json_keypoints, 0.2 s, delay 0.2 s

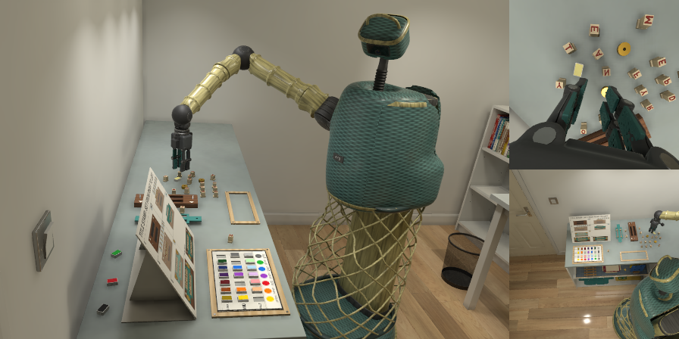R 691 -456 95, 0 1 -100, -39 92 1, 34. Base. Camera 1333 1163 799, -50 -78 -37, -86 50 9
{"arm": {"points": [691.2, -457.4, 214.8, 701.7, -481.0, 94.6, 680.5, -431.0, 95.1]}, "base": [0.0, 0.0, 0.000]}

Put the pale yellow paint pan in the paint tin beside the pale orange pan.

{"arm": {"points": [688.5, -502.7, 190.9, 700.2, -527.1, 70.9, 676.8, -478.1, 70.9]}}
